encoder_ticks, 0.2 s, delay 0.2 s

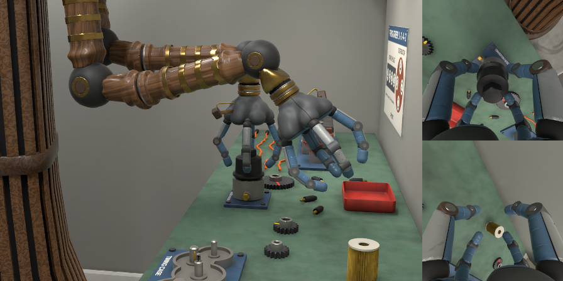R joints 35 -1 -5 106 0 -67 64, 618 -550 188, 53 -30 -79, -15 -95 27, 79, tips 0 -50 179, 49 0 179, 0 49 179, -49 0 179. L joints -89 32 72 81 -30 -92 2, 513 -161 114, 0 0 -100, -96 29 0, 89, tips 0 54 178, 55 0 179, 0 -54 179, -55 0 179. Torso joints 663. Base. Camera 174 -1655 500, 15 97 -21, 99 -16 0
2443,2037,1993,3258,2049,1283,2777,79,0,-50,179,49,0,179,0,49,179,-49,0,179,1037,2411,2863,2975,1703,1002,2072,89,0,54,178,55,0,179,0,-54,179,-55,0,179,663,0,0,2048

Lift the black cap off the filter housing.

2444,2037,1993,3258,2049,1283,2777,80,0,-50,179,50,0,179,0,50,179,-50,0,179,1080,2360,2761,2977,1774,975,1685,72,0,44,178,44,0,179,0,-44,179,-44,0,179,663,0,0,2048
